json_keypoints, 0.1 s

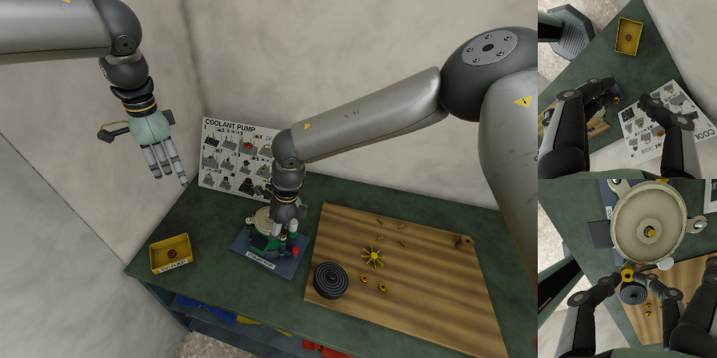R 514 -47 1033, 0 1 -100, 85 -53 -1, 14, tips 0 -17 145, 23 102 129, 0 15 145, -23 103 129. L 587 251 1225, 0 0 -100, 87 49 0, 35, tips 0 27 145, 23 -26 146, 0 -26 146, -23 -103 129. Base. Head -1 45. Camera 137 0 1620, 70 -1 -71, -2 -100 0
{"right": {"points": [514.2, -47.8, 1152.7, 499.2, -37.9, 1032.8, 528.5, -56.0, 1032.6], "thumb": [0.0, -17.1, 144.6], "index": [23.0, 102.3, 129.1], "middle": [0.0, 15.0, 145.3], "ring": [-23.0, 102.8, 129.0]}, "left": {"points": [587.8, 251.2, 1344.9, 611.4, 264.5, 1224.8, 563.3, 237.6, 1225.0], "thumb": [0.0, 27.2, 145.2], "index": [23.0, -25.7, 146.4], "middle": [0.0, -25.6, 146.1], "ring": [-23.0, -102.5, 128.9]}, "base": [0.0, 0.0, 0.000], "head": [-0.019, 0.786]}

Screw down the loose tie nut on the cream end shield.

{"right": {"points": [512.9, -48.4, 1147.7, 502.5, -32.4, 1027.9, 522.3, -62.3, 1027.5], "thumb": [0.0, -17.3, 144.8], "index": [23.0, 101.8, 129.7], "middle": [0.0, 16.2, 146.5], "ring": [-23.0, 102.3, 129.5]}, "left": {"points": [588.5, 250.6, 1344.5, 612.1, 264.2, 1224.4, 564.0, 237.3, 1224.6], "thumb": [0.0, 27.0, 145.3], "index": [23.0, -26.1, 146.3], "middle": [0.0, -25.8, 146.0], "ring": [-23.0, -102.6, 128.8]}, "base": [-0.1, 0.1, 0.001]}
